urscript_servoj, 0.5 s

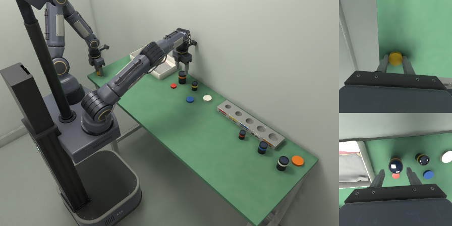R joints -2 61 17 50 -35 77 20, 641 -141 948, 0 0 -100, 1 -100 0, 62. L joints -3 24 -19 132 -31 24 14, 319 268 864, -1 0 -100, 0 -100 0, 38. Torso joints 530. Base. Camera -307 -1140 2002, 45 53 -72, 75 -66 -2
servoj([-0.0333, 1.0560, 0.2900, 0.8744, -0.6130, 1.3503, 0.3553]) # right
rq_move(112) # right
servoj([-0.0534, 0.4172, -0.3239, 2.3016, -0.5385, 0.4146, 0.2530]) # left
rq_move(167) # left
set_torso([0.530])
set_base([0.000, 0.000, 0.0000])

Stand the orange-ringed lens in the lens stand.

servoj([-0.0325, 1.0644, 0.2863, 0.8732, -0.6127, 1.3422, 0.3634]) # right
rq_move(189) # left
